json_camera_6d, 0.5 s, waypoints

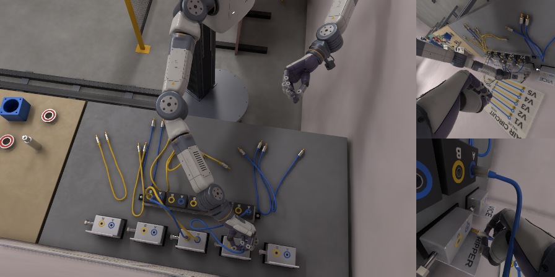R 118 375 1024, 4 99 11, 100 -4 1, 1, tips 18 34 106, 18 56 109, 7 45 63, -10 43 56, -22 42 51. L 276 -127 974, -15 90 -41, 85 -10 -52, 0, tips 14 -46 122, 22 -51 126, 4 -49 125, -13 -51 122, -28 -53 109. Base. Camera 1184, -1 -38 -92
{"right": {"position": [0.118, 0.375, 1.024], "rotation": [-0.011, -0.109, 0.994, 0.999, -0.037, 0.007], "gripper": 0.001, "thumb": [0.018, 0.034, 0.106], "index": [0.018, 0.056, 0.109], "middle": [0.007, 0.045, 0.063], "ring": [-0.010, 0.043, 0.056], "little": [-0.022, 0.042, 0.051]}, "left": {"position": [0.276, -0.127, 0.974], "rotation": [0.503, 0.426, 0.752, 0.851, -0.097, -0.515], "gripper": 0.000, "thumb": [0.014, -0.046, 0.122], "index": [0.022, -0.051, 0.126], "middle": [0.004, -0.049, 0.125], "ring": [-0.013, -0.051, 0.122], "little": [-0.028, -0.053, 0.109]}, "base": [0.000, 0.000, 0.000]}

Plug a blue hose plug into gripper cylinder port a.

{"right": {"position": [0.117, 0.375, 1.043], "rotation": [-0.007, -0.109, 0.994, 1.000, -0.030, 0.004], "gripper": 0.000, "thumb": [0.020, 0.055, 0.094], "index": [0.023, 0.036, 0.094], "middle": [0.007, 0.045, 0.063], "ring": [-0.010, 0.043, 0.056], "little": [-0.022, 0.042, 0.051]}, "left": {"position": [0.276, -0.127, 0.974], "rotation": [0.504, 0.426, 0.752, 0.851, -0.097, -0.516], "gripper": 0.001, "thumb": [0.019, -0.068, 0.111], "index": [0.019, -0.035, 0.119], "middle": [0.005, -0.044, 0.122], "ring": [-0.013, -0.052, 0.122], "little": [-0.027, -0.053, 0.109]}, "base": [0.000, 0.000, 0.000]}
